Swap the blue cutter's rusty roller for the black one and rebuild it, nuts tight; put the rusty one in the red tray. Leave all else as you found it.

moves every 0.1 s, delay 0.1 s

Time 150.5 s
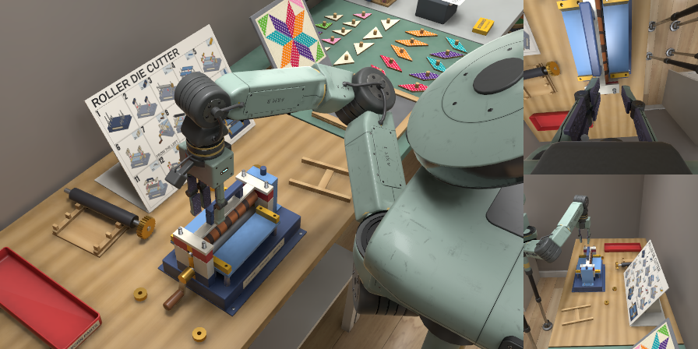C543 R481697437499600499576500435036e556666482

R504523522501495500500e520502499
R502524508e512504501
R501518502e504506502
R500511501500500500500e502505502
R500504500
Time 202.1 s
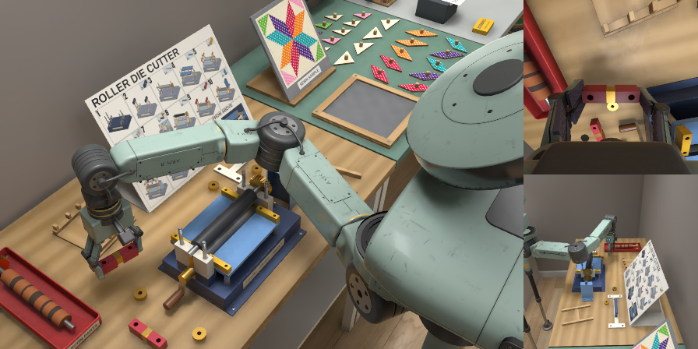C543 R432734440500600500580500560083e514687476

R527452495499534499500e521464500
R533456494499535500500
R539460494500535500500
R543467493500534499500e533479503
R548473492499534499500e538483504
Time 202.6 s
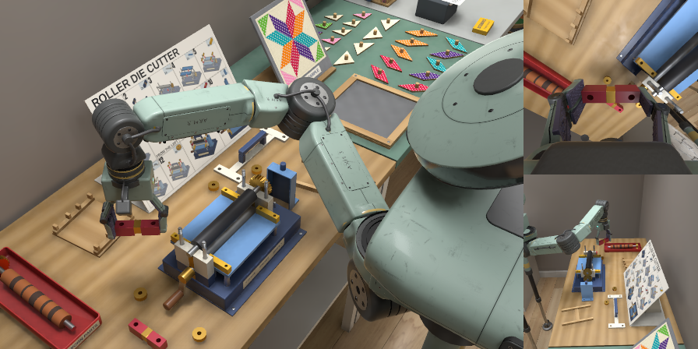C543 R446710438499600500600501506083e527668477

R547485493499532499500e540486504
R542500494499528499500e537490503
R530511495499522499500
R515517498499513499500
R503514500500506499500
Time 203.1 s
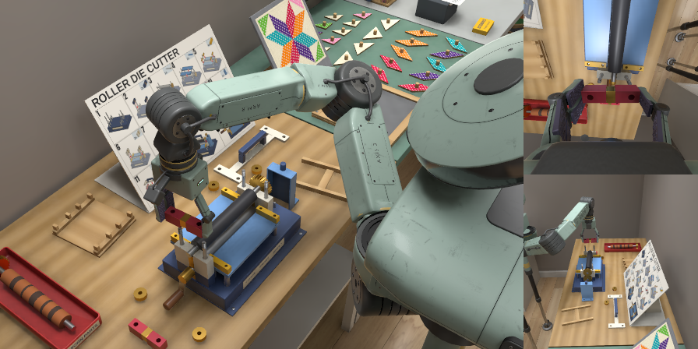C543 R471703434500600500584501446083e547661479

R500507500
hold
hold
hold
R500501500
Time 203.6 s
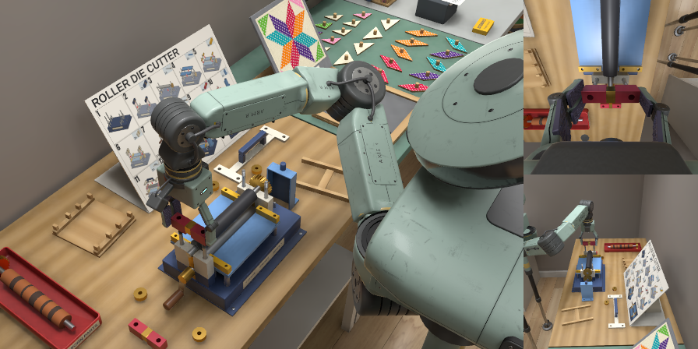C543 R472707434500600500581500442083e548661480

R500502500
R499503500
R499504500
R500505500
R501505500
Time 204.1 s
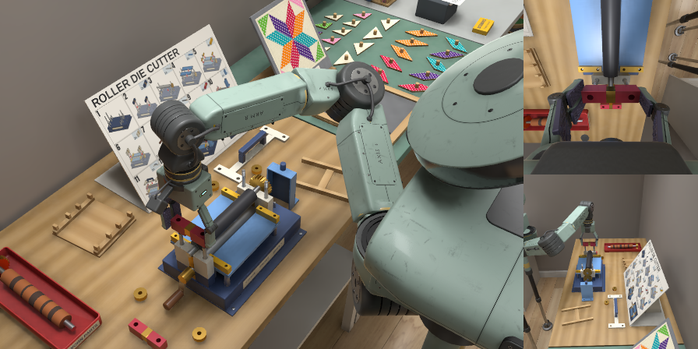C543 R472708434500600500581500442083e548662480

R500505500
R500505500
R500505500
R500505500
R500505500
